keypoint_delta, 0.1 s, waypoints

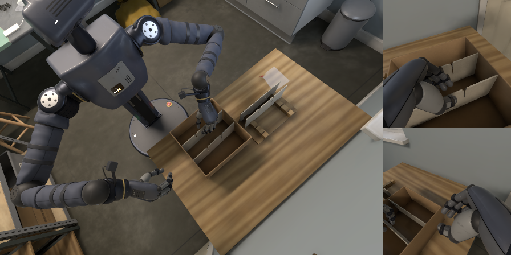R -190 658 66, 36 74 56, 84 0 -54, 18, tips 15 30 124, 21 63 125, 4 63 125, -12 64 122, -28 66 109. L -70 797 280, -35 88 -32, -62 4 78, 18, tips 15 -30 125, 21 -63 126, 4 -63 126, -13 -64 121, -27 -66 109. Base. Camera 924, -13 93 34, 99 14 0

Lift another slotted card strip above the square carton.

R500500500505500496497500501t500500500i500500500m500500500r500500500 L530455511498500504503499497i500500500m500500500r500500500l499501500 B500500500
